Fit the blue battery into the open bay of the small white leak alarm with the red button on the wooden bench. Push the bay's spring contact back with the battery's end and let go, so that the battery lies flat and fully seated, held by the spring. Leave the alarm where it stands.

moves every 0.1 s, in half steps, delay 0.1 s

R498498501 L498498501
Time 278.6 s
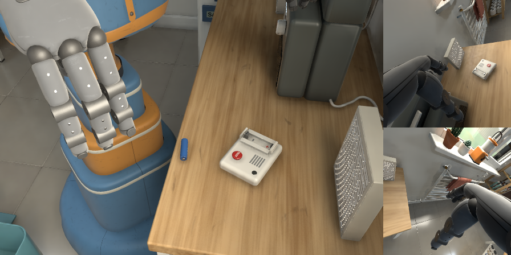C546 R472558319500600500556500417096t517487622i529606624m506607625r482607621e386542334 L534573407500600500444500583096t517513622i529394623m506393625r482393621e547576479

Rm500498500
Rm500481499r501490501
Rm500456486r504458495
Ri500499500m500445464r505437468
Rm500459458r503449449
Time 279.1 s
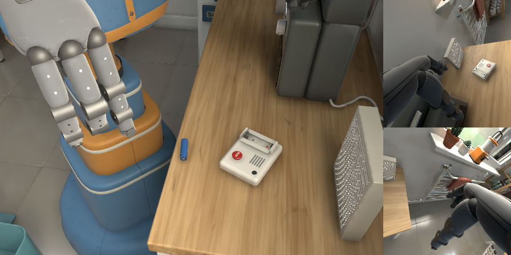C546 R472558319500600500556500417085t517487622i529606624m506573617r485577620e386542334 L534573407500600500444500583096t517513622i529394623m506393625r482393621e547576479

Rm500482470r501478455
Rr500497477
Rm500499494r500500492
Ri500499501m500500495r500500497
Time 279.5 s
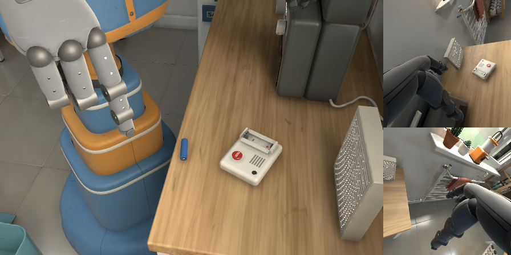C546 R472558319500600500556500417071t517487622i529605624m506544579r487540569e386542334 L534573407500600500444500583096t517513622i529394623m506393625r482393621e547576479

R501500506t500506502i499489502
R502508513498498501500t500511502i498484500
R506520522496494502500t500512501i499487498
R510534531495490503500t500511499i499490492
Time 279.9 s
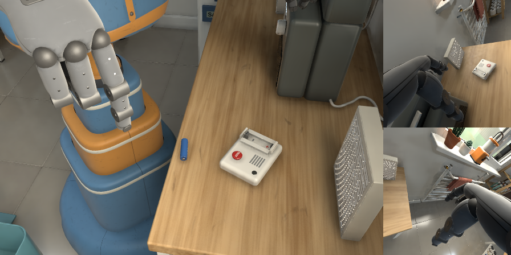C546 R472560321499600499557500418056t517495624i528591625m506544575r487540567e386542334 L534573407500600500444500583096t517513622i529394623m506393625r482393621e547576479

R515548544494486505500t500510494i499489486
R520562555492484506500t500512487i499489487
R524568562491482504500t500512485i499490492
R523572565489480505500t500510490i499490498
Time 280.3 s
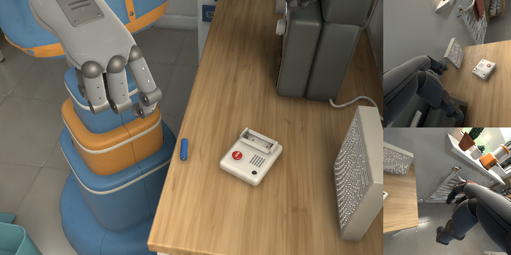C546 R476572330496600494566498425033t517511615i527577610m506544575r487540567e388548336 L534573407500600500444500583096t517513622i529394623m506393625r482393621e547576479

R523574565489480505500t500510495i499495499
R524574566489480505500t500506499i500500499
R523574565489480505500t500505499i499494498m500500498r500500499e522532518
R523574565490480503500t500499500i500498500m500500499r500499500e523532520
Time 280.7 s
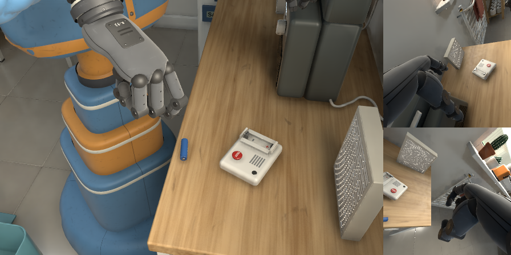C546 R482588344493599485577495436019t517521608i526571608m506544575r487540567e393557340 L534573407500600500444500583096t517513622i529394623m506393625r482393621e547576479

R523574565490480503500t500502500m500500501r500500501e525536523
R523574565488480503500t500503499i500497499m500500501r500501500e527538527
R522574563488480503500t501510497i499490496m500500497r500500497e526536530
R520578559490482503500t500500499i500500501m500500499r500500499e524536531
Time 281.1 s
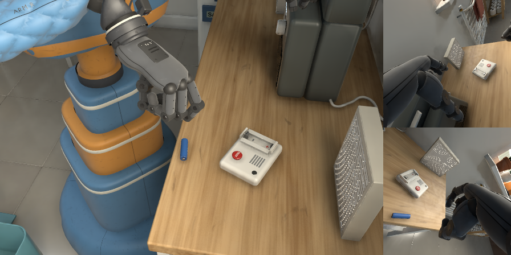C546 R486603356493597477585493447015t517524607i526567608m506544575r487540567e398564345 L534573407500600500444500583096t517513622i529394623m506393625r482393621e547576479

R517580554489482501500t500498501i501505502m500500501r500500501e519534531
R515582548489480501500e515534531
R509574538491482500500t500499501r500500501e509528527
R504564522491486500500e503522521
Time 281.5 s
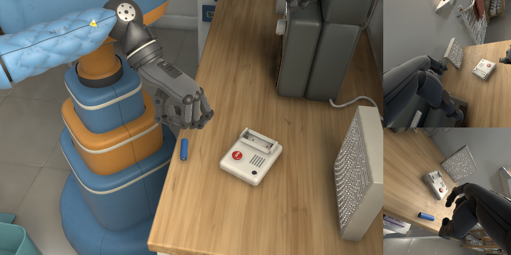C546 R491623369496594467592491463015t517524607i526568609m506544575r487540567e403572352 L534573407500600500444500583096t517513622i529394623m506393625r482393621e547576479

R501548511493490499500e500514513
R497530504497494499500
R498514501499496498500
hold
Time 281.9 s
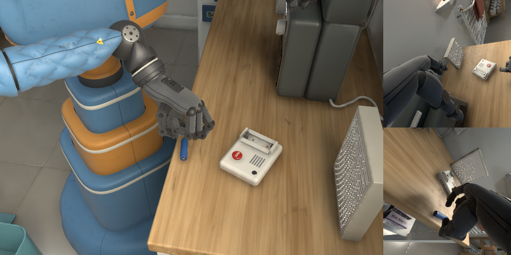C546 R492632371498593463594489469015t517525607i526568609m506544575r487540567e403575355 L534573407500600500444500583096t517513622i529394623m506393625r482393621e547576479

R498498501500500500500
hold
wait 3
R496494500
hold
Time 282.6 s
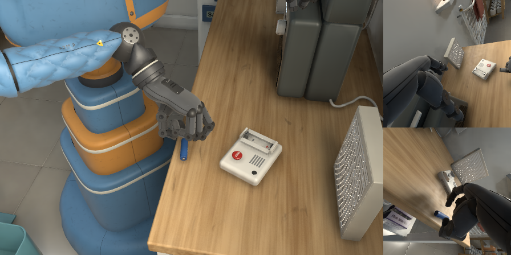C546 R492633371498593463595489469015t517525607i526568609m506544575r487540567e403576355 L534573407500600500444500583096t517513622i529394623m506393625r482393621e547576479

hold
hold
R499500498
R498504496
R498506496500498500500
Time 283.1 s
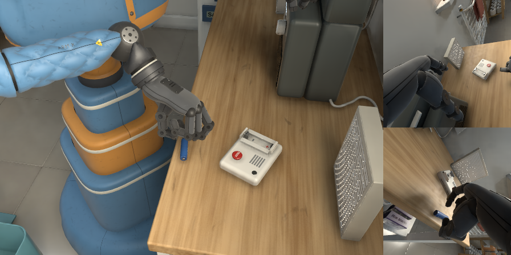C546 R492633370498593463595489469015t517525607i526568609m506544575r487540567e403576355 L534573407500600500444500583096t517513622i529394623m506393625r482393621e547576479

R497508499
R498508501
R498508501
R498508501
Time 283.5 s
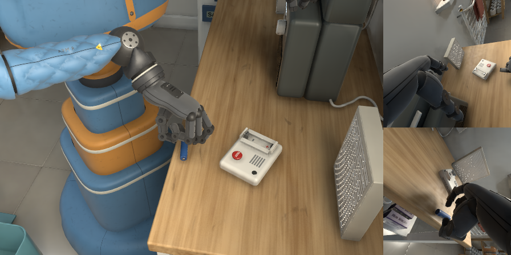C546 R492635370499593463595489470015t517525607i526568609m506544575r487540567e402576356 L534573407500600500444500583096t517513622i529394623m506393625r482393621e547576479

R498510501
R498510501
R496510502
R496508502
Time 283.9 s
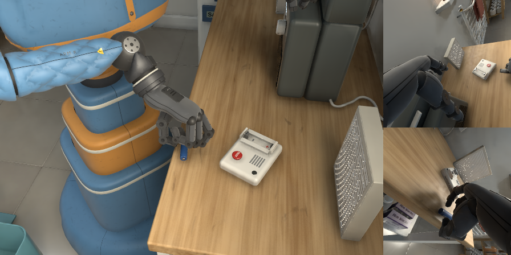C546 R492638370499593463595489470015t517525607i526568609m506544575r487540567e402577356 L534573407500600500444500583096t517513622i529394623m506393625r482393621e547576479

R498508501
R498498501
hold
hold
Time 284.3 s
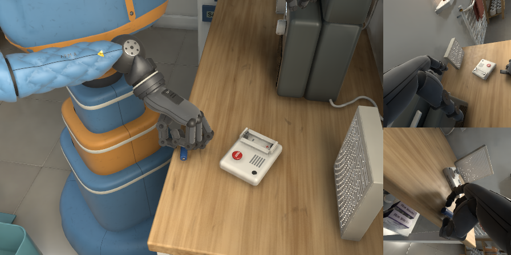C546 R492639370499593463595490470015t517525607i526568609m506544575r487540567e402577357 L534573407500600500444500583096t517513622i529394623m506393625r482393621e547576479

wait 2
Rt500499501
Rt500500501i500499500
Rt500505500i500495500
hold
R500498500t500504500i500495500
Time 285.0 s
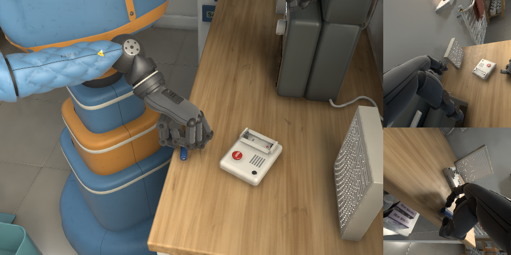C546 R492639370499593463595489470013t517526608i526567609m506544575r487540567e402577357 L534573407500600500444500583096t517513622i529394623m506393625r482393621e547576479

Ri500495500
Rt500501500i500495500
Rt500502500i500495500
Rt500503500i500495500
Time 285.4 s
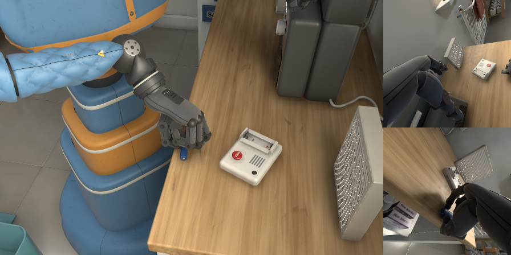C546 R492639370499593463595489470005t517530608i525559609m506544575r487540567e402577357 L534573407500600500444500583096t517513622i529394623m506393625r482393621e547576479

Rt500503500i500495500
Rt500501499i500498499
Rt501505497i500495496m500500497r500500497
Rt502509495i500492494
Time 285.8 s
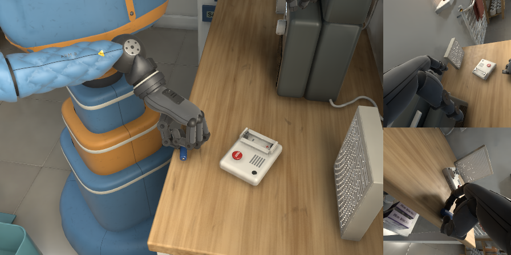C546 R492639370499593463595489470003t517531608i525557609m506544575r487540567e402577357 L534573407500600500444500583096t517513622i529394623m506393625r482393621e547576479

Rt502510496m500500497r500500497
Rt501511496i499490495m500500497r500500497
Rm500500497r500500497
Rm500500497r500500497
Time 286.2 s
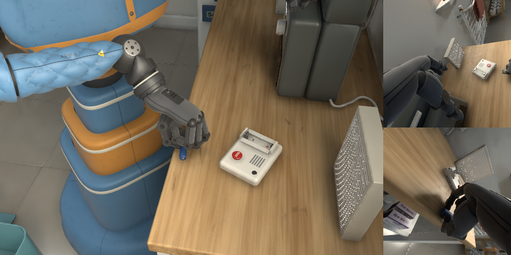C546 R492639370499593463595489470001t517533606i525557609m506544570r487540562e402577357 L534573407500600500444500583096t517513622i529394623m506393625r482393621e547576479

Rm500500497r500500497
hold
R497492499500498500500t503509497i499489493m500500497r500501497
R496484500502492499500
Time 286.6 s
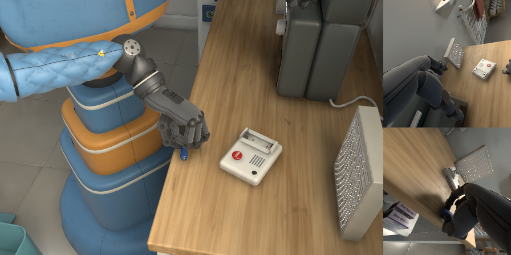C546 R492639370499593463595489470000t516533606i525556609m506544567r487540559e402577357 L534573407500600500444500583096t517513622i529394623m506393625r482393621e547576479

R498470501504482500500m500500497
R503456501504472500500m500501498r500501499
R524450499507462501500
R548454499508452503500
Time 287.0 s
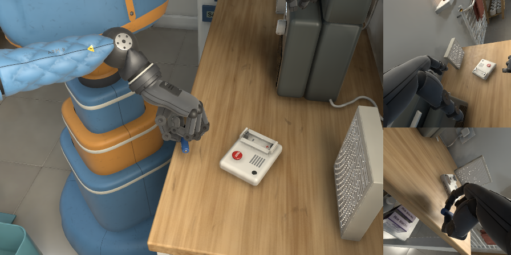C546 R493632370505594466599490486001t516533607i525556609m506545564r487542557e400573352 L534573407500600500444500583096t517513622i529394623m506393625r482393621e547576479

R569468500508446503500e550430465
R580484501511444504500
R573492500511452504500
R557494499508462503500
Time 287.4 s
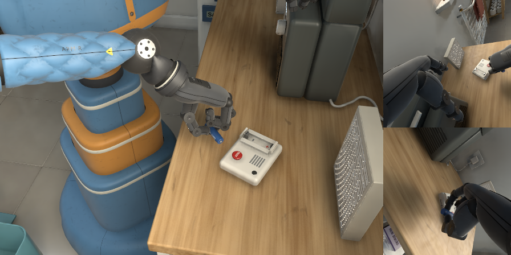C546 R506627370513596474598493521001t516533607i525556609m506545564r487542557e410559345 L534573407500600500444500583096t517513622i529394623m506393625r482393621e547576479

R546498502505468502500
R542496499505472502500
R535498499504476503500
R531496496501482502500
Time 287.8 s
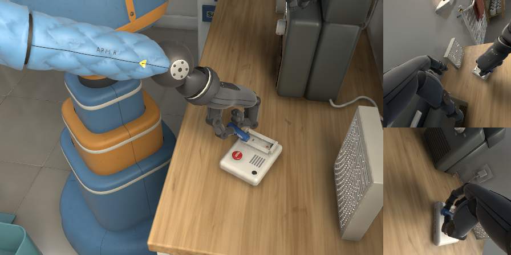C546 R518627370516597483589494545001t516533607i525556609m506545564r487542557e424546346 L534573407500600500444500583096t517513622i529394623m506393625r482393621e547576479

R528498498501484502500
R524498499503484501500
R517502503503486501500e509536522
R511500504502488499500
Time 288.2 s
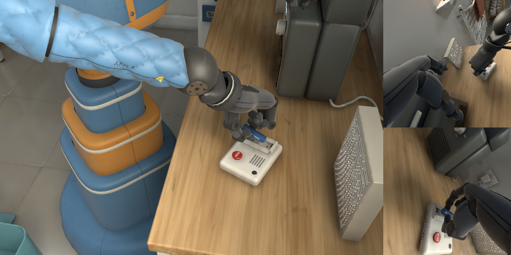C546 R526627369516598486582494557001t516533607i525556609m506545564r487542557e432545351 L534573407500600500444500583096t517513622i529394623m506393625r482393621e547576479

R506498504
hold
hold
Rt504508497i499489492r500501500
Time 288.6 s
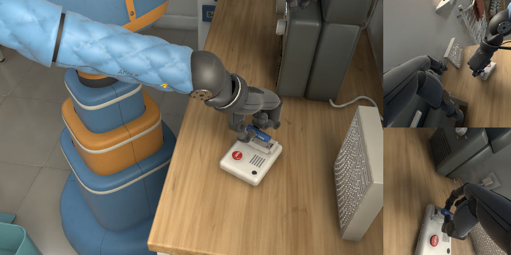C546 R527628370517598488579494560001t516533607i525556609m506545564r487542557e433548353 L534573407500600500444500583096t517513622i529394623m506393625r482393621e547576479

hold
hold
R494496501
hold
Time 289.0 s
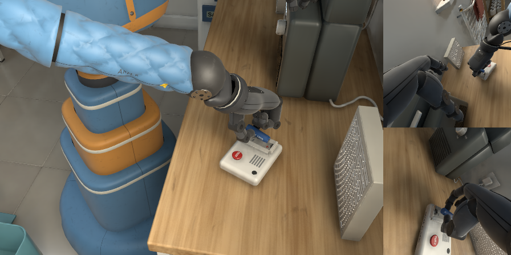C546 R527628370517598488579494560001t517533607i525556609m506545564r486543557e433548353 L534573407500600500444500583096t517513622i529394623m506393625r482393621e547576479

hold
hold
R499498503501498502500
R502500504502494504500
R503500505504492503500
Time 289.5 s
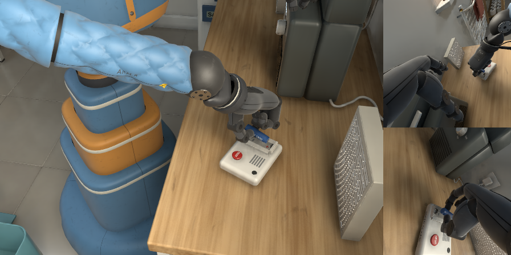C546 R527628370517598488579494561001t518533607i525556609m506545564r486543557e433548353 L534573407500600500444500583096t517513622i529394623m506393625r482393621e547576479

R501500506504494505500
R501502502504498505500
R500506500504500505500e507522519
R498508501503500505500e507524519
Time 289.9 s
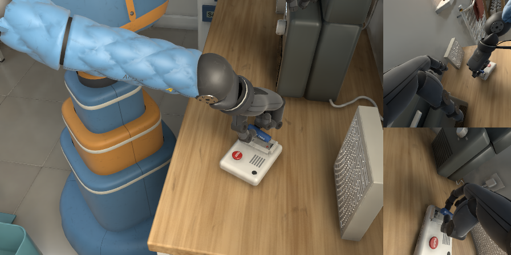C546 R528629370514599491577495564001t518533607i525556609m506545564r486543557e435551357 L534573407500600500444500583096t517513622i529394623m506393625r482393621e547576479

R497506499503500505500e510518520
R499502498e508512516
R498502501e503512512
R498502501498500496500e497512504
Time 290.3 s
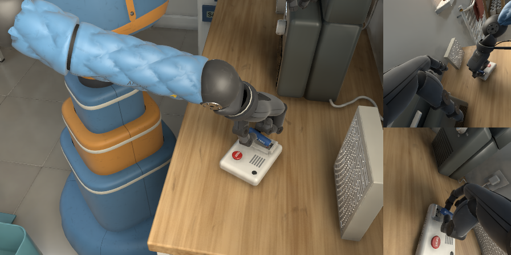C546 R528631370511599494577496564001t518533607i525556609m506545564r486543557e436555360 L534573407500600500444500583096t517513622i529394623m506393625r482393621e547576479

R497498499495500494500e492510497
R496500500493500490500e486510494
R496500502492500488500
R496500502493500490500
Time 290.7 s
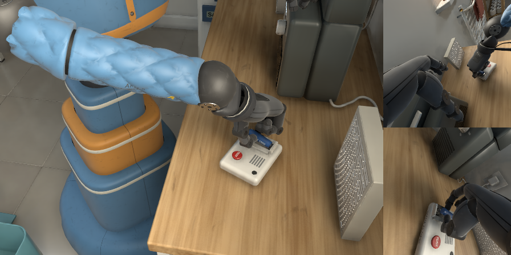C546 R529632370515598491577494564001t518533607i525556609m506545564r486543557e434557359 L534573407500600500444500583096t517513622i529394623m506393625r482393621e547576479

R496500502493500490500
R496502502494500492500
R495502503
R495502503499500498500
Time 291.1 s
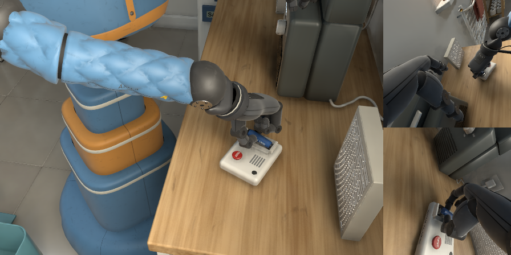C546 R529632370522597486576492564002t518532607i525556608m506545564r486543557e431558357 L534573407500600500444500583096t517513622i529394623m506393625r482393621e547576479

R496504502
hold
hold
hold
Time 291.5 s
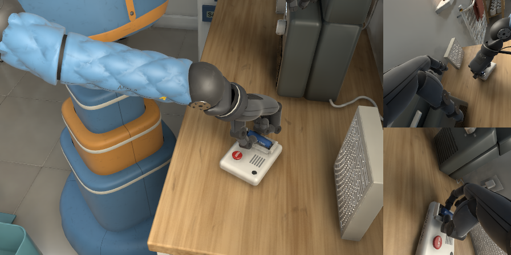C546 R529632370523596485576492564002t518532607i525556608m506545564r486543557e431558357 L534573407500600500444500583096t517513622i529394623m506393625r482393621e547576479

R496498500t501505499i500494497
R496496500t500501500i500499500
R496496502t500499500i500501500
R496494502t500498500i500502500
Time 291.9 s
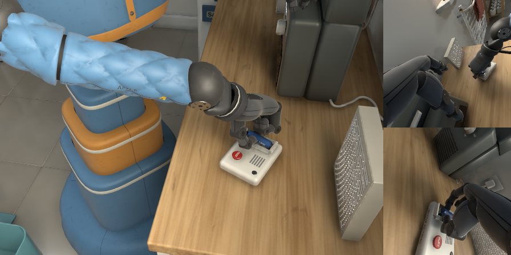C546 R529632370522596485576492564003t517531607i525557609m506545564r486543557e431558357 L534573407500600500444500583096t517513622i529394623m506393625r482393621e547576479

R496490502499500498500t500498499i500502499
R496484502498502496500t500498500i500502500
R496478502495504494500i500503500m500500502r500499502
R498474505495504494500t500501500i500504500m500499505r500499505
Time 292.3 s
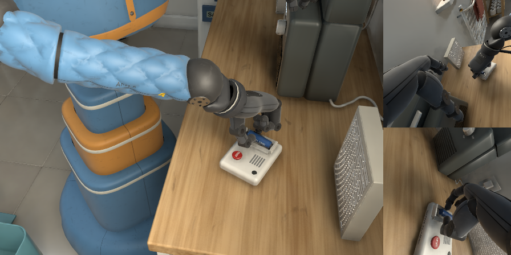C546 R529631370523596485576492564006t517529607i525559608m506545564r486543557e430557356 L534573407500600500444500583096t517513622i529394623m506393625r482393621e547576479

R503480512495504494500t500501500i500503500m500498507r500499505
R507492519494504492500m500499507r500499505
R506500517495502494500t500501501m500500506r500499505
R501504511497502495500r500499504
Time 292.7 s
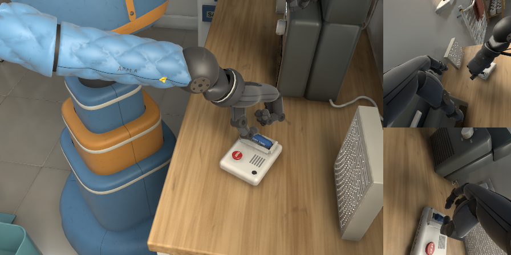C546 R530628372528594479578490562007t517530607i525562608m506543572r487541563e430554354 L534573407500600500444500583096t517513622i529394623m506393625r482393621e547576479

R498506505r500499503
R496504502
R498502501
R496502502
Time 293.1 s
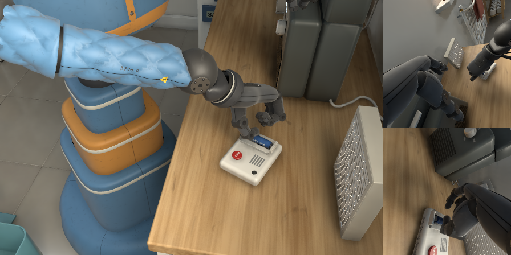C546 R531629373530593478578489561006t517530608i525562608m506544574r487540567e430555355 L534573407500600500444500583096t517513622i529394623m506393625r482393621e547576479

R496504502
R496506502t500499500
R496504502
R496504500
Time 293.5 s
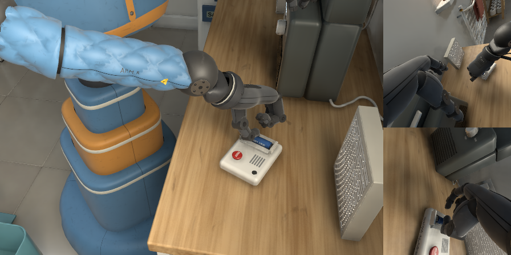C546 R531630373530593478578489561006t517530607i525562608m506544574r487540567e430556355 L534573407500600500444500583096t517513622i529394623m506393625r482393621e547576479

Rt501499501
R495504503
hold
hold
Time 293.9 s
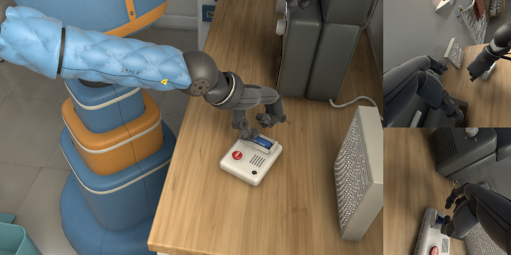C546 R531630373530593478578489561006t517530607i525562608m506544574r487540567e430556355 L534573407500600500444500583096t517513622i529394623m506393625r482393621e547576479

R496488500t501495502i500504501
R494470501t502489502i501509500
R493446504t501485501i501514500
R484430508t500488501i501512501
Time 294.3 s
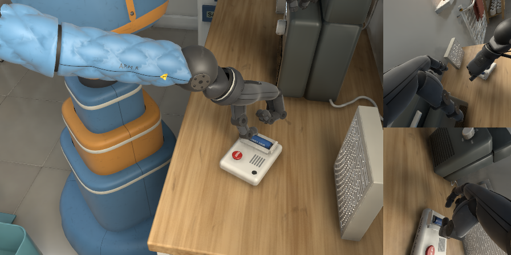C546 R531627373530593478578490561017t518523609i526569609m506544574r487540567e430554354 L535573407500600500444500583096t517513622i529394623m506393625r482393621e547576479

R470424512
R458424518i500503501
R451434524
R451444524
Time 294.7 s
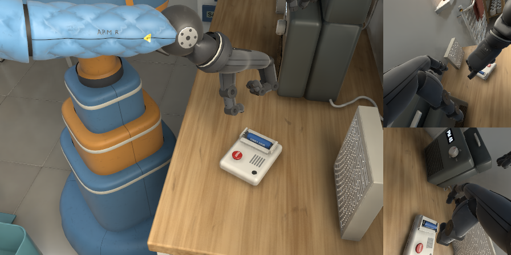C546 R524611376530593478578489561031t518514609i527578610m506544574r487540567e423548346 L534573407500600500444500583096t517513622i529394623m506393625r482393621e547576479

R461460517
R476476510
R487490506
hold
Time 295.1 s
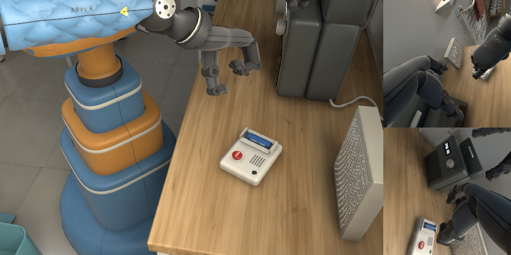C546 R517604379530593478578489561031t518514609i527578610m506544574r487540567e417546342 L534573407500600500444500583096t517513622i529394623m506393625r482393621e547576479

hold
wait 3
R499498503
Re506490499
hold
